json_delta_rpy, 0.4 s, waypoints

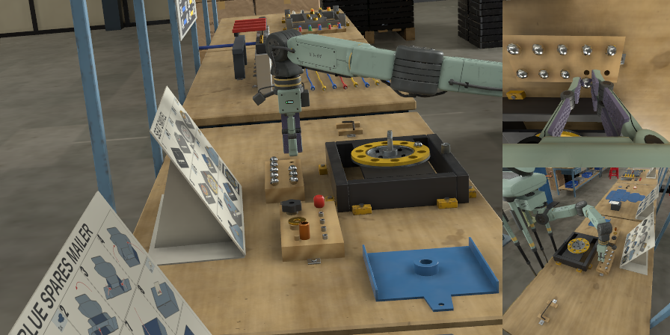R 822 -164 85, 0 0 -100, 0 -100 0, 18. Base. Camera 856 1699 614, 4 -96 -29, -100 -1 -9

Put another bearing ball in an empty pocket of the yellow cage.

{"arm": {"position": {"x": -77.5, "y": 25.5, "z": 57.7}, "grip": 0.00}}
